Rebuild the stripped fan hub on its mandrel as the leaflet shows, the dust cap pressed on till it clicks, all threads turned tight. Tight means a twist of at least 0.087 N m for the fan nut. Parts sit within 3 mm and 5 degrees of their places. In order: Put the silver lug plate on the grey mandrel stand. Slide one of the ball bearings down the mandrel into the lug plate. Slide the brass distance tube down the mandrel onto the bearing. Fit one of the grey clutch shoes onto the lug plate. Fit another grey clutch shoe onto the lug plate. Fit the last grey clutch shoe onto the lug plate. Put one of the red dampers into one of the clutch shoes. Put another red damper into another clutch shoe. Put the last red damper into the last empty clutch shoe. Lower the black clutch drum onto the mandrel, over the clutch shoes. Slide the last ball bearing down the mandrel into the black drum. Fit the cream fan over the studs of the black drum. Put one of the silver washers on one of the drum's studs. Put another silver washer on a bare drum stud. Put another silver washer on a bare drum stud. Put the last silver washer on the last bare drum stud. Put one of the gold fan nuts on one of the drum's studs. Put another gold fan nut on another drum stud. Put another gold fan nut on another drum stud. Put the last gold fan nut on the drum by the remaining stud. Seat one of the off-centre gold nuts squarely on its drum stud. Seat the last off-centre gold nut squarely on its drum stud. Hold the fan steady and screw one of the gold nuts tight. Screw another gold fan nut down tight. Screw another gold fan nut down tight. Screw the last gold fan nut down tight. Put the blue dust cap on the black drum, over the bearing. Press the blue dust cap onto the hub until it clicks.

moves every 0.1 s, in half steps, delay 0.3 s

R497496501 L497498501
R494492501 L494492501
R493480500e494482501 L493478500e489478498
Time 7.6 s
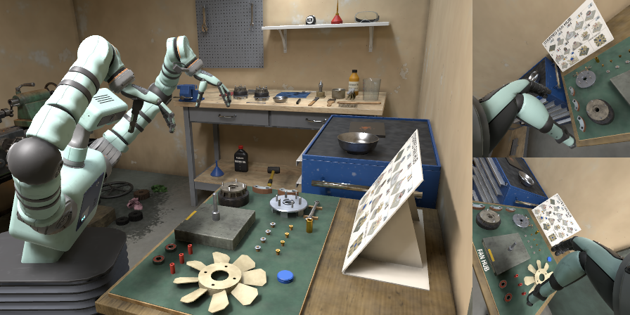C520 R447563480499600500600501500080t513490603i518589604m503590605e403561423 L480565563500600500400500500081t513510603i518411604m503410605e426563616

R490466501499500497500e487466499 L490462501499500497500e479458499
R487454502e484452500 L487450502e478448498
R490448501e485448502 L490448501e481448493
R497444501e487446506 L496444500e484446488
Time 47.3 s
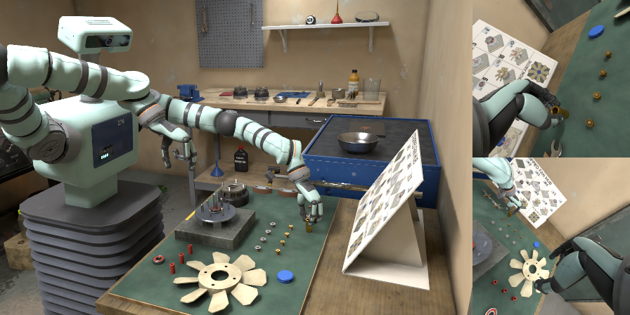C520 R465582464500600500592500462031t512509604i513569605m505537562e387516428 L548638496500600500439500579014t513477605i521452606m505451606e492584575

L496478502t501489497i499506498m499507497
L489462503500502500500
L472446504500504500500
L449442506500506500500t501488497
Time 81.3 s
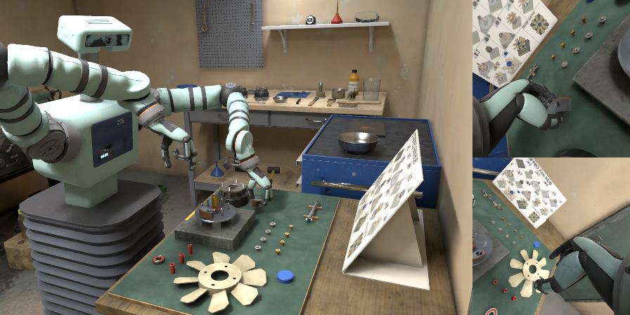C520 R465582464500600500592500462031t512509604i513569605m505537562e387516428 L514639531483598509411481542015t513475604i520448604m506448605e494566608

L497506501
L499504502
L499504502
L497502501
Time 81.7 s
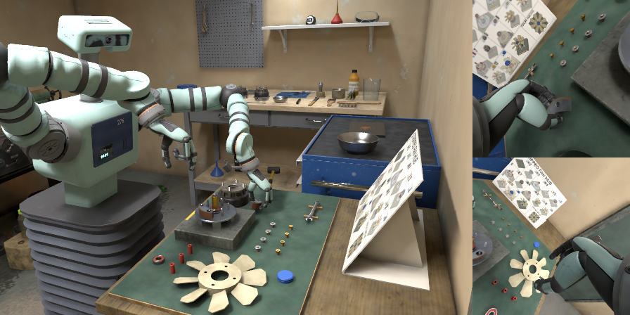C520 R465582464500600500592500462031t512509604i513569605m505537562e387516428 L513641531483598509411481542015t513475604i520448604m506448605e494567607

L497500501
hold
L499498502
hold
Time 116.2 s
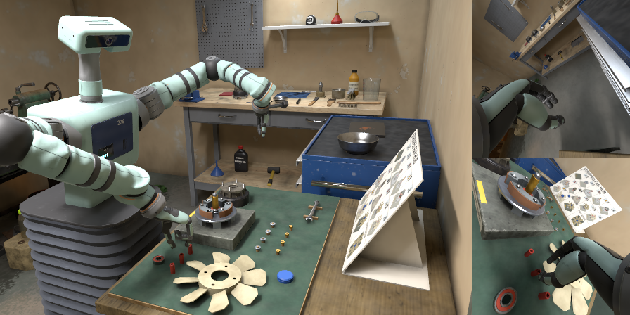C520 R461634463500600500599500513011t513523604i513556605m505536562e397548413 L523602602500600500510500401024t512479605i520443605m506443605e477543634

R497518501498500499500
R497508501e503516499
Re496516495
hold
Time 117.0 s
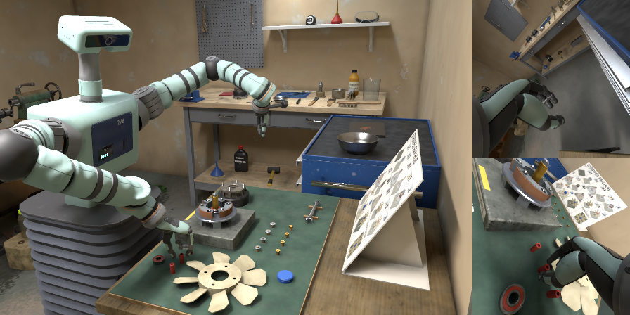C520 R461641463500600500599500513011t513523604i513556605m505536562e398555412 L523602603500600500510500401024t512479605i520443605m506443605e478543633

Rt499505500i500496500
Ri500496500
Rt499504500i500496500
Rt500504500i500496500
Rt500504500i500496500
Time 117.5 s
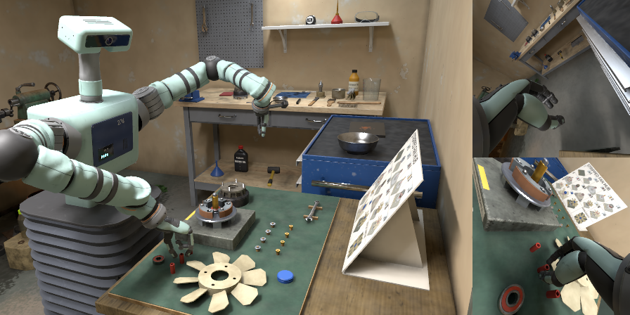C520 R461641463500600500599500513007t513526604i513554605m505536562e398555412 L523602603500600500510500401024t512479605i520443605m506443605e478543633

Rt500504500i500495500
Rt500501499i500498499
Rt501505498i501494498m500500499
Rt502509496i502491496m500500497
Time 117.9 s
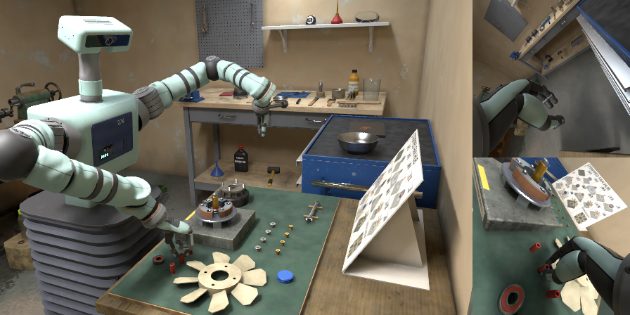C520 R461641463500600500599500513002t512529605i513551606m505536562e398555412 L523602603500600500510500401024t512479605i520443605m506443605e478543633

R497496501t502511497i502490497
R497486501t501510497m500500497
R498472503i501491497m500500497
R505454515500496500500
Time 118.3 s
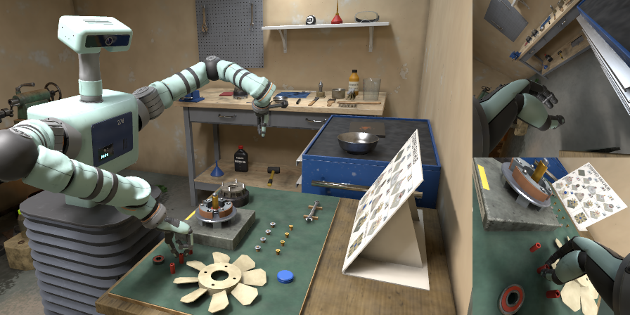C520 R461641463500600500599500513000t513530604i514549605m505537561e398555412 L523602603500600500510500401024t512479605i520443605m506443605e478543633

R514442530500494500500m500500497
R525440551500488500500
R536444567500484500500
R541446574500482500500m500500498e563458543
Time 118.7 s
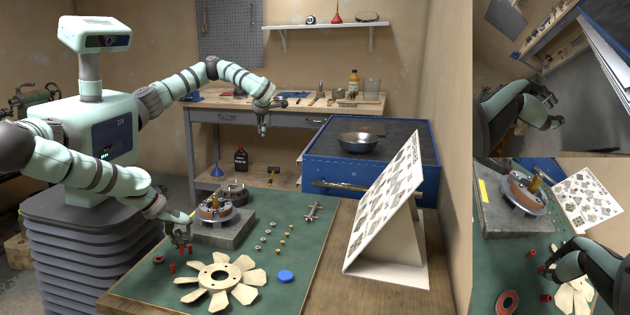C520 R462633465500600500599500515000t513530604i513549605m505537558e398551413 L523602602500600500510500401024t512479605i520443605m506443605e477543634

R540446576500482500500
R538448575501482498500
R534454570503482499500m500501498
R524482552502488501500
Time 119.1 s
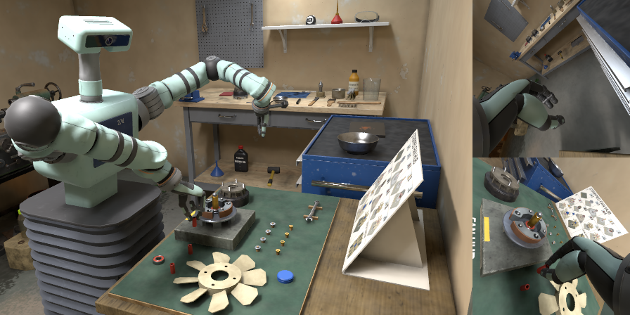C520 R470621480500600499596500527000t513530604i513549605m505537555e408542420 L523602602500600500510500401024t512479605i520443605m506443605e478543633

R516512531501492498500
R506516513501496498500
R499506502
R497502498
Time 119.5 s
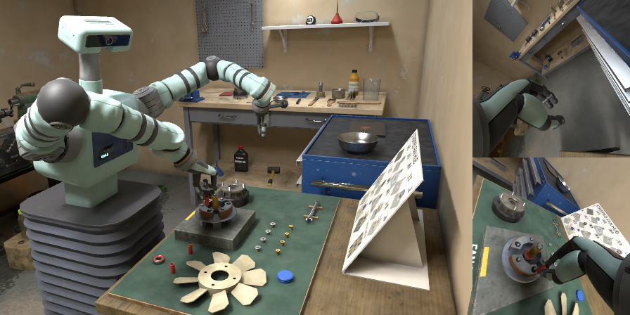C520 R477616493499600500593501537001t513530604i513549605m506538553e418536429 L523602603500600500510500401024t512479605i520443605m506443605e477543634

hold
hold
hold
R498500499
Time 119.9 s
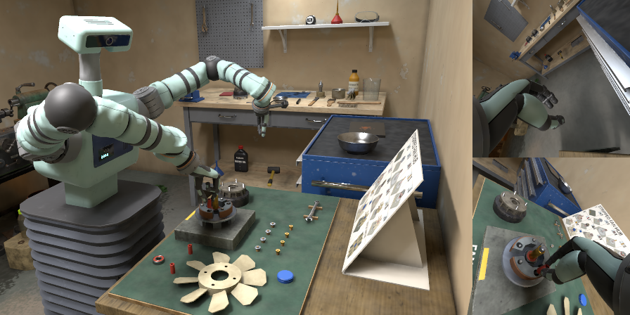C520 R478618494500600500592500538001t513530604i513549605m506538553e421538430 L523602603500600500510500401024t512479605i520443605m506443605e477543634

R497504498
R497506498
R497508498
R497512498
R497514498
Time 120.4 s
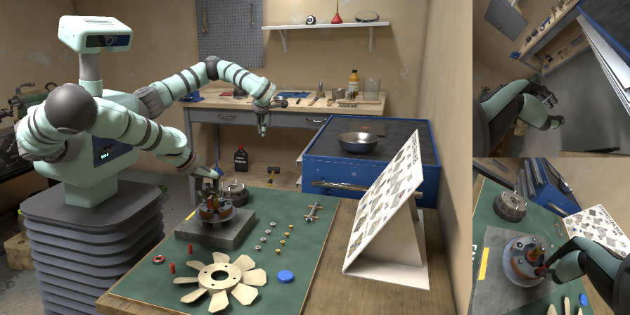C520 R478619494500600500592500538001t513530604i513549605m506538553e421539430 L523602603500600500510500401024t512479605i520443605m506443605e477543634

R497514501
R497510501
R497506498
hold
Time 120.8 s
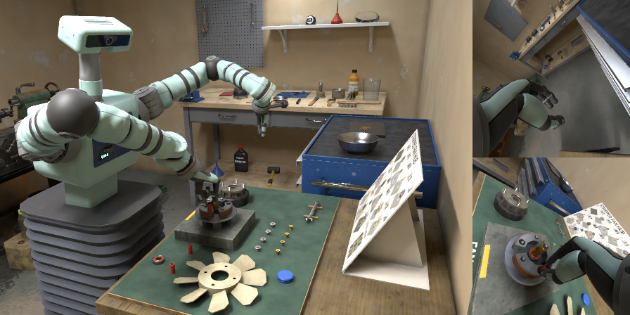C520 R478622494500600500592500538001t513530604i513549605m506538553e422541430 L523602603500600500510500401024t512479605i520443605m506443605e477543634

hold
hold
Rt500505499i501495499
Rt500501500i500499500
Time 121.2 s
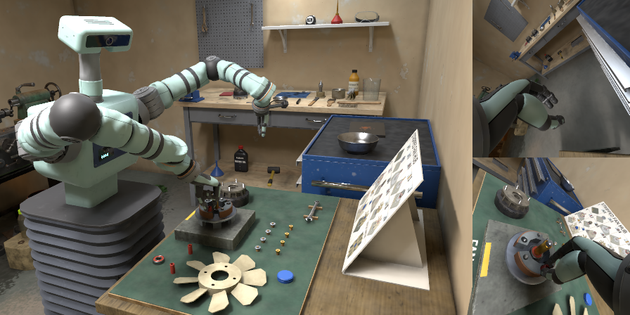C520 R478624494500600500592500538001t513530604i513549605m506538553e423543429 L523602603500600500510500401024t512479605i520443605m506443605e477543634

Rt500499500i500501500
Rt500498500i500501500
Rt500498500i500502500
Rt500497500i499503500
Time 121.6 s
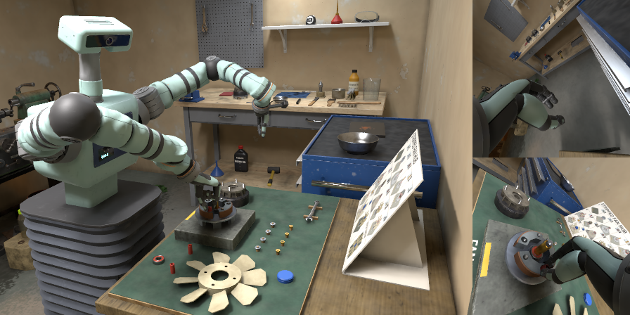C520 R478624494500600500592500538002t513530604i513550606m506538553e423543429 L523602603500600500510500401024t512479605i520443605m506443605e477543634

Rt500497500i499504500
Rt500497500m500500502
Rt500497500m500500504
Rm500499504
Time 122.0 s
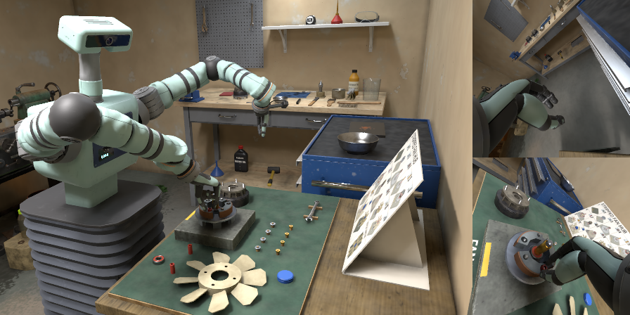C520 R478624494500600500592500538006t512527604i513553606m506538553e423543429 L523602603500600500510500401024t512479605i520443605m506443605e477543634

Rm500499506
hold
R497488501m500500504
R497470501
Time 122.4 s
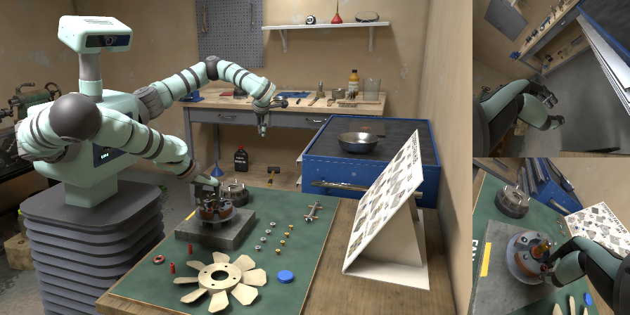C520 R478624494500600500592500538010t512524604i512556606m506537557e423543429 L523602603500600500510500401024t512479605i520443605m506443605e477543634

R491458492500502500500m500500502
R483454478500508500500
R473476460500516500500
R461520441500522500500
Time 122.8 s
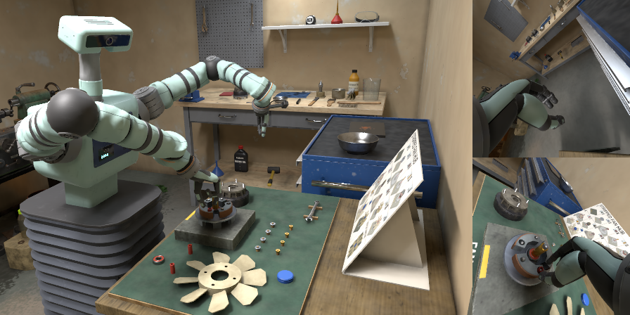C520 R478620494500600500593500538010t512524604i512556606m506537561e422541430 L523602603500600500510500401024t512479605i520443605m506443605e477543634

R456550431500524500500
R454560430500524500500
R463558445500520500500
R478552470499512502500e495536485
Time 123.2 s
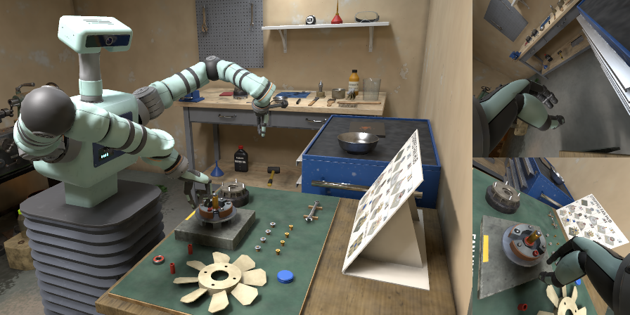C520 R472619484500600500597500525010t512524604i512556606m506536562e413539424 L523602603500600500510500401024t512479605i520443605m506443605e477543634

R490540489e509524496
R497520498498502499500e511514502
hold
R498498499500500500500
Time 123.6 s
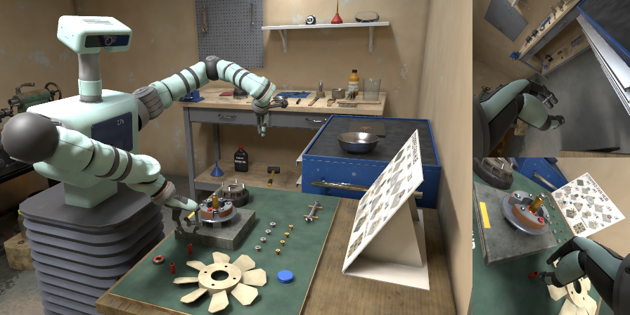C520 R465632474500600500599500513010t512524604i512556606m506536562e407548417 L523602602500600500510500401024t512479605i520443605m506443605e477543634

hold
hold
hold
R497516501t500498500i500501499
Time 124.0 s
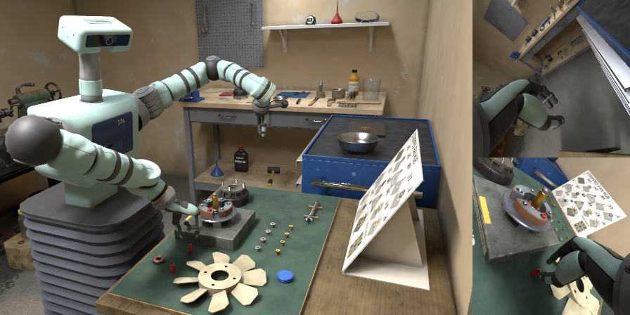C520 R465634473500600500599500513010t512524604i512556606m506536562e408550417 L523602603500600500510500401024t512479605i520443605m506443605e478543633

R497534501
R498530499i500501500
R497518501
R497508501
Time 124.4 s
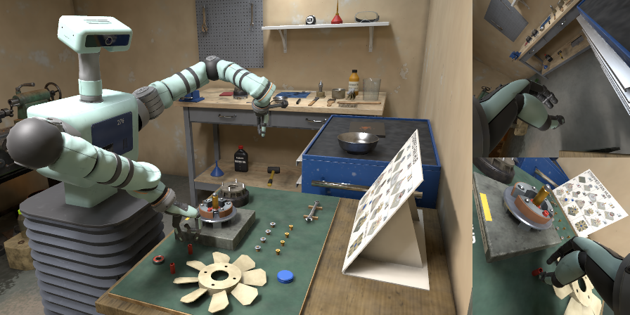C520 R465637473500600500599500513011t512523604i512556605m506536562e408551417 L523602603500600500510500401024t512479605i520443605m506443605e478543633

hold
hold
R497498501
R494500501e496512495
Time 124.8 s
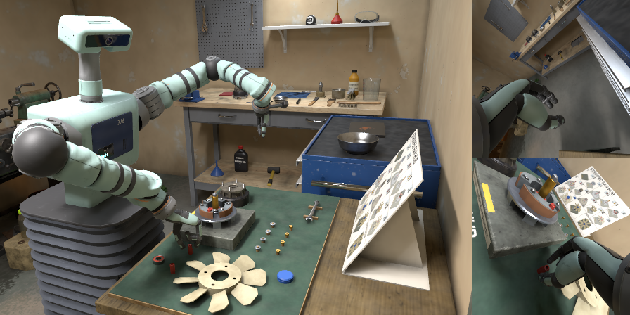C520 R465641473500600500599500513012t512522604i512557605m506537562e410555417 L523602603500600500510500401024t512479605i520443605m506443605e477543634

hold
hold
hold
Rt500503500i500496500
Rt501505500i501494500
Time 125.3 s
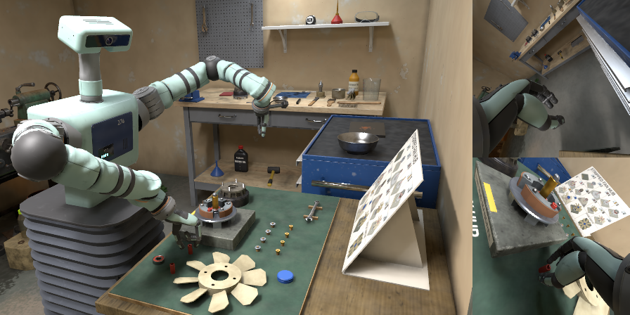C520 R465641474500600500599500513012t512522604i512557606m506537562e409557416 L523602603500600500510500401024t512479605i520443605m506443605e478543633

Ri501494500
Rt501504500i501494500
Rt500504500i500494500
Rt500504500i501494500
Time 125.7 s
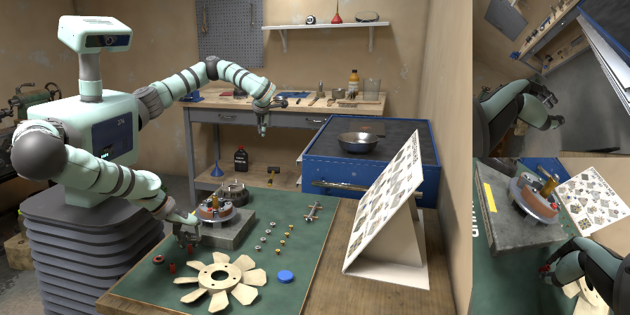C520 R465641474500600500599500513007t513525604i513553606m506537562e409557416 L523602603500600500510500401024t512479605i520443605m506443605e477543634

Rt499501500i500497500
Rt500504499i501494498
Rt501508497i501491496m500500497
Rt502509497i502490496
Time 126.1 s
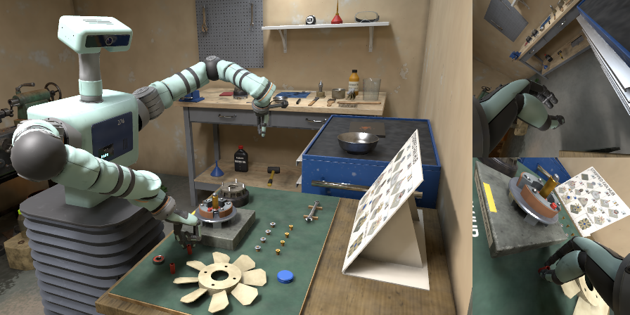C520 R465641474500600500599500513002t513528605i513548606m506537562e409557416 L523602603500600500510500401024t512479605i520443605m506443605e477543634

R498496499t501509497i502492497
R497486501i501493498m500500497
R497480501t499500501i499501501m500500503
Rt499501501i499501501
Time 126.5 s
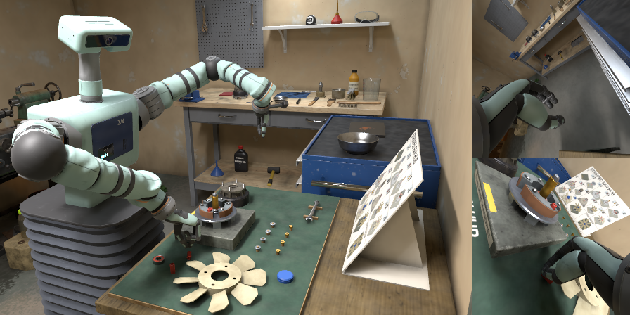C520 R465641474500600500599500513000t513532603i515541604m506537560e409557416 L523602603500600500510500401024t512479605i520443605m506443605e477543634

hold
Rt500500501i500501501
Rt500493500i499510500
Rt501490500i499514500
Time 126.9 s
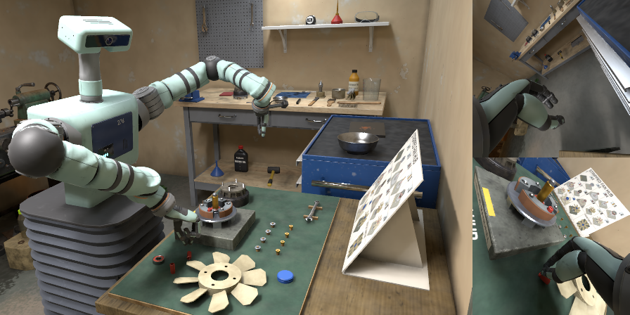C520 R465639474500600500599500513000t512532604i514543605m506536562e408555416 L523602603500600500510500401024t512479605i520443605m506443605e477543634

Rt500491500i499512500
Ri499507500
hold
Rt500499500
hold
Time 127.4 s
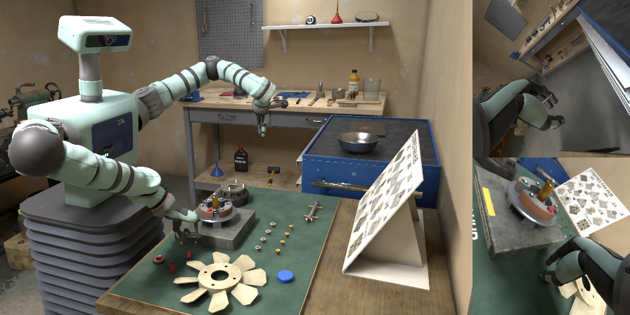C520 R465639474500600500599500513008t513524605i513554606m506537562e409555416 L523602603500600500510500401024t512479605i520443605m506443605e477543634

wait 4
R498484499498506499500
R498474499498512499500
R497476501496522500500
R498480499494530501500
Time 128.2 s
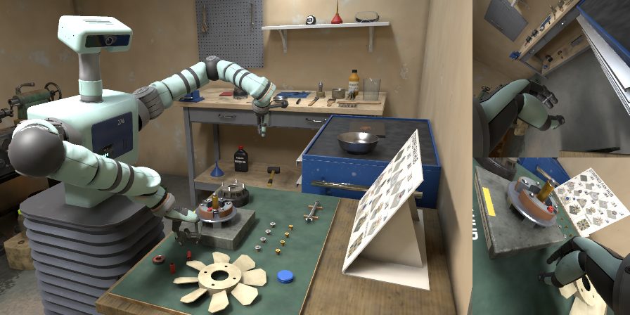C520 R465638474500600500599500512012t513522605i513556606m506537562e409555416 L523602603500600500510500401024t512479605i520443605m506443605e477543634

R498486499493534500500
R498490499493536500500
R498490499493536500500
R499492497492536502500
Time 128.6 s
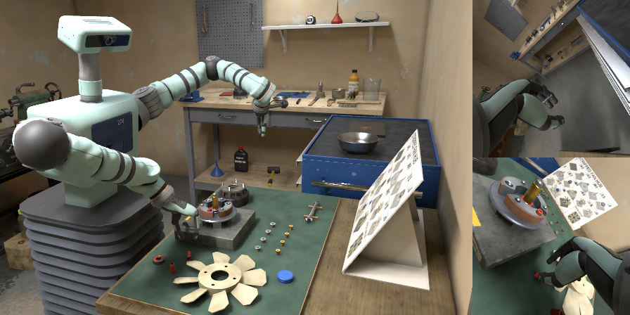C520 R465634473500600496600500494012t513522605i513557606m506537562e411552418 L523602603500600500510500401024t512479605i520443605m506443605e477543634

R499492497493536503500
R498494499493536503500
R498494499493536503500
R499494497493536503500
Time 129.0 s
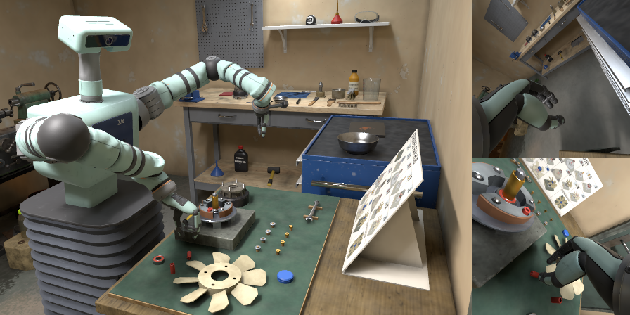C520 R465632472497600492594500466012t513522605i513557606m506537562e419551423 L523602603500600500510500401024t512479605i520443605m506443605e478543633

R499494497493536503500
R499494497492536505500
R499494497494536506500
R499496497497536505500
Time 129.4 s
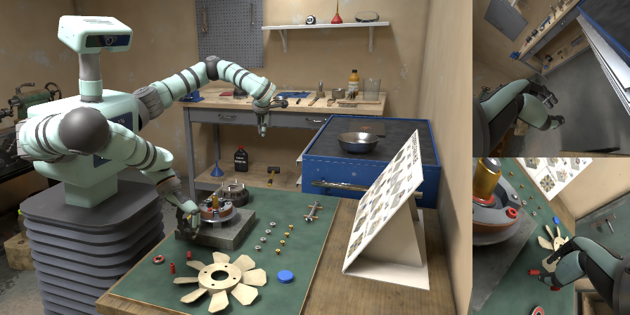C520 R465632472492599489581500441012t513522605i513557606m506537562e426550430 L523602603500600500510500401024t512479605i520443605m506443605e477543634

R499496497497536505500
R498496496494536506500
R498496496494536506500
R500496496497536505500
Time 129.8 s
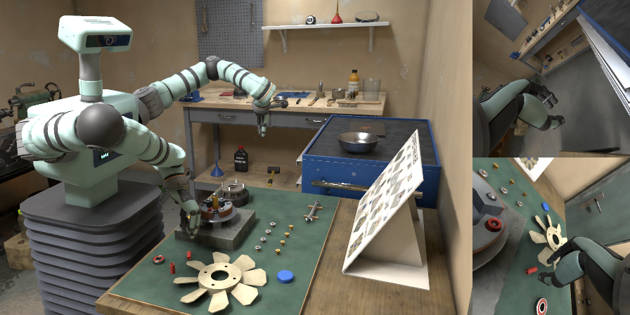C520 R465631471484598488561500421012t513522605i513557606m506537562e432549436 L523602603500600500510500401024t512479605i520443605m506443605e477543634

R500496496499536506500
R498496496499534506500
R499496494499536506500
R499496494499536506500
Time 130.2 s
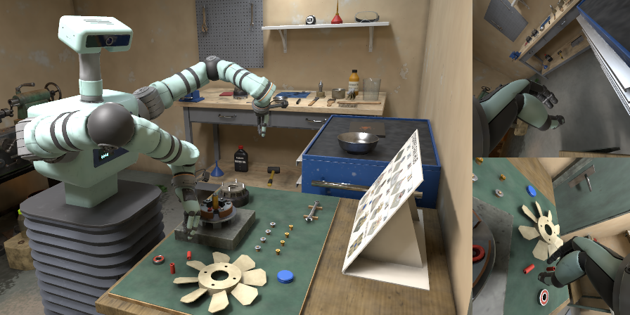C520 R465631471477597491537500407012t513522605i513557606m506537562e435550440 L523602603500600500510500401024t512479605i520443605m506443605e477543634

R499498494499536506500
R499498494500536507500
R499496494500536507500
R497496493500536507500e504518500
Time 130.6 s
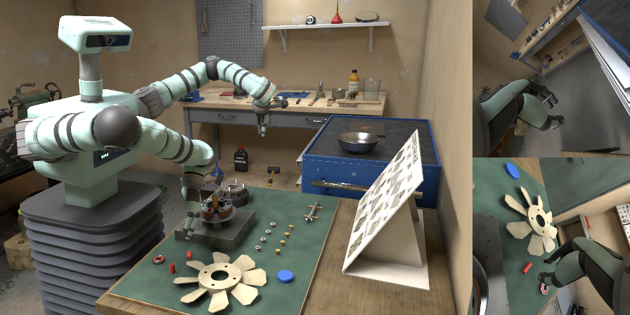C520 R465630470470595497510500400012t513522605i513557606m506537562e437552443 L523602603500600500510500401024t512479605i520443605m506443605e477543634

R496498495501536506500
R497498493501534506500
R499496494503534507500
R497498493503536507500
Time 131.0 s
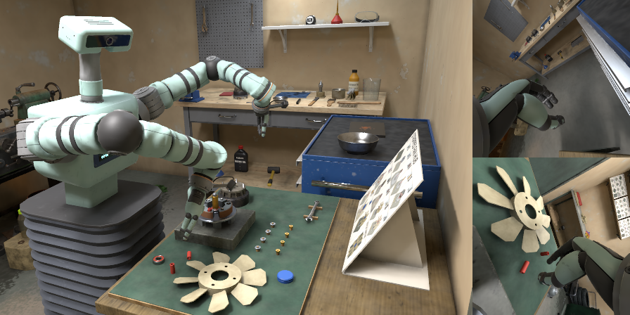C520 R465630470465594507481500402012t513522605i513557606m506537562e438555443 L523602603500600500510500401024t512479605i520443605m506443605e477543634

R497498493503536507500
R497498493503536507500
R497500493504536505500
R496500495504536505500
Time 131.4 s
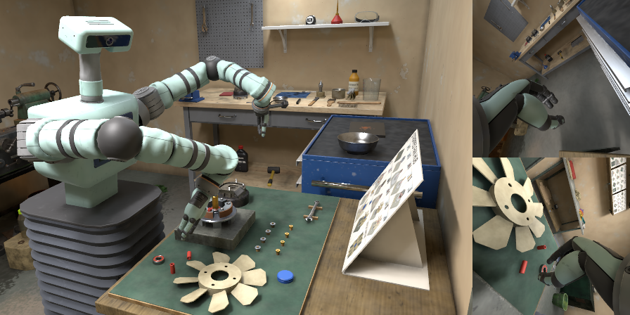C520 R465630469464591518455500411012t513522605i513557606m506537562e438558442 L523602603500600500510500401024t512479605i520443605m506443605e477543634

R496498495504536505500
R495500492504536505500
R497500493505536503500e486530480
R496500495505536503500
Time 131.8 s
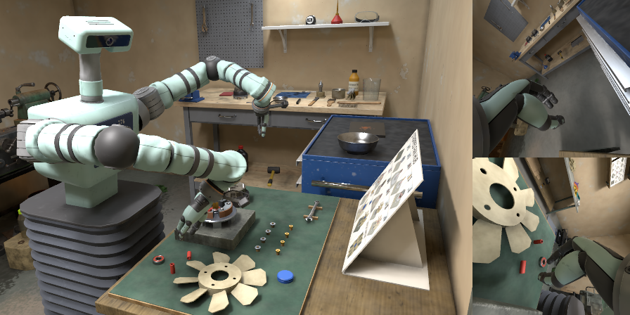C520 R465630468467589530432500427012t513522605i513557606m506537562e437561440 L523602603500600500510500401024t512479605i520443605m506443605e477543634

R494502494507536504500
R494502494508536502500
R494502494506536501500
R493504496506536501500
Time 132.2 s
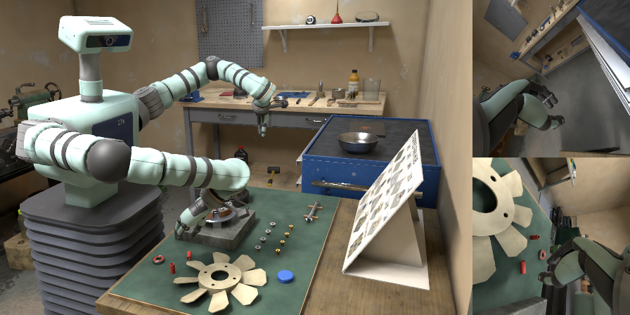C520 R465631468474587542414499449012t513522605i513557606m506537562e434567435 L523602603500600500510500401024t512479605i520443605m506443605e477543634

R494506494508536502500
R496510495508534502500
R495516497506528501500
R495518497504520500500
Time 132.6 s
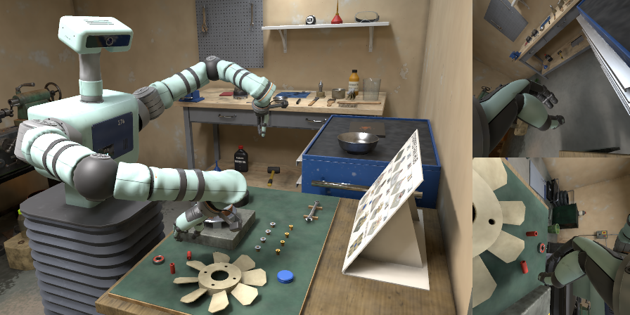C520 R465632467486584552403500474012t513522605i513557606m506537562e429573429 L523602603500600500510500401024t512479605i520443605m506443605e477543634

R497512498503512499500
R497506501501504498500
hold
hold
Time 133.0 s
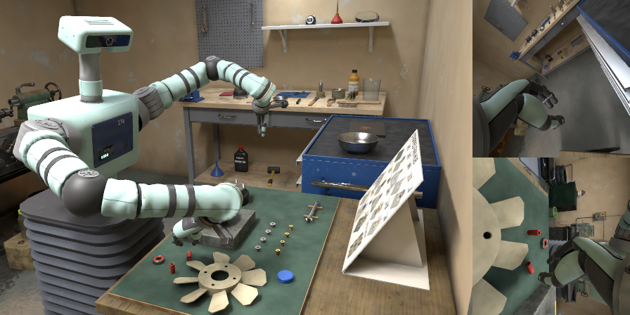C520 R465635466495582557400499493012t513522605i513557606m506537562e424580425 L523602603500600500510500401024t512479605i520443605m506443605e477543634

hold
R499512502500498500500
R500526500500496500500
R498530499500496500500
R497530501
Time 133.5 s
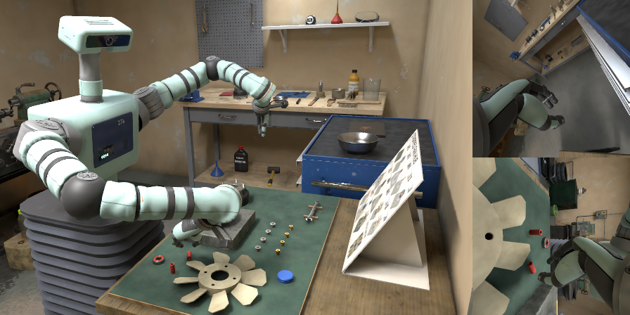C520 R465636466496582557400500494012t513522605i513557606m506537562e423581425 L523602603500600500510500401024t512479605i520443605m506443605e477543634

R497522501
R497512501
R497504501
R497502501
